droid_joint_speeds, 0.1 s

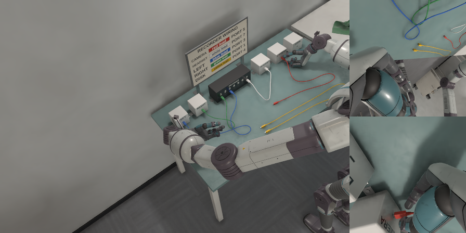R joints 26 28 -12 83 55 -63 149, 757 -282 42, 77 58 -24, -28 -3 -96, 8, tips 22 38 153, 23 78 155, 9 55 86. L joints 60 54 -71 51 142 -115 51, 537 425 215, -49 -77 41, 18 37 91, 11, tips 21 -36 153, 23 -80 155, 9 -54 93. Torso joints 553. Base. Camera -248 924 1560, 58 -21 -79, -55 -81 -19

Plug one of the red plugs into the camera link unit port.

[0.03, 0.03, -0.07, 0.04, -0.12, -0.06, -0.01, 0.95, 0.000, 0.000, 0.000, 0.000, 0.000, 0.000, 0.000, 0.005, 0.014, 0.00, -0.01, 0.00, -0.01, 0.00, 0.00, 0.00, 0.91, 0.000, 0.000, 0.000, 0.000, 0.000, 0.000, 0.000, 0.000, 0.000, 0.000, 0.000, 0.000, 0.00]
